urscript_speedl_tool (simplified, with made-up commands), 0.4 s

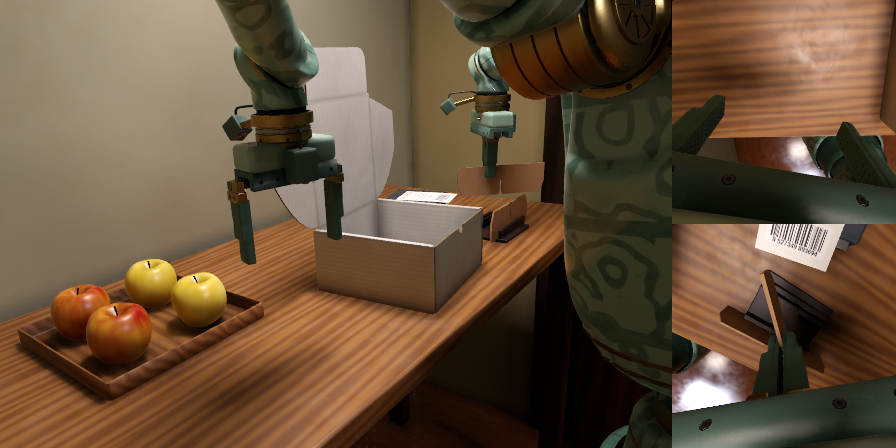R 298 219 1036, -1 100 1, -7 -1 100, 2. L -64 195 588, 0 100 0, 81 0 58, 110. Base. Camera 352, -2 29 96, 100 6 0

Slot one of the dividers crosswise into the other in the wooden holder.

right: speedl(in_tool([-0.039, -0.004, 0.000, 0.01, 0.01, 1.42]), a=5)
right: rq_move(254)
left: speedl(in_tool([0.000, 0.000, 0.000, 0.00, 0.00, 0.00]), a=5)
left: rq_move(0)
set_base([0.000, 0.000, 0.000])
